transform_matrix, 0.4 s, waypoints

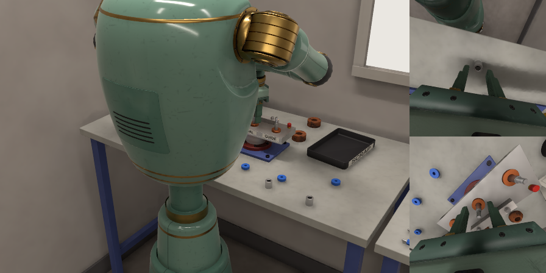R 422 34 126, 0 0 -100, 50 87 0, 42. L 239 225 49, 0 0 -100, 0 100 0, 38. Base. Camera -816 -722 798, 70 55 -46, 61 -79 -3
right matrix: -0.867 0.498 0.002 0.422 0.498 0.867 0.002 0.034 -0.001 0.003 -1.000 0.126; gripper: 0.042
left matrix: -1.000 0.002 0.002 0.239 0.002 1.000 -0.004 0.225 -0.002 -0.004 -1.000 0.049; gripper: 0.038
base: 0.000 0.000 0.000

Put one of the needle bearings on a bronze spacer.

right matrix: -0.920 0.391 -0.003 0.381 0.391 0.920 0.002 -0.004 0.003 0.001 -1.000 0.170
left matrix: -1.000 0.002 0.002 0.239 0.002 1.000 -0.003 0.224 -0.002 -0.003 -1.000 0.049
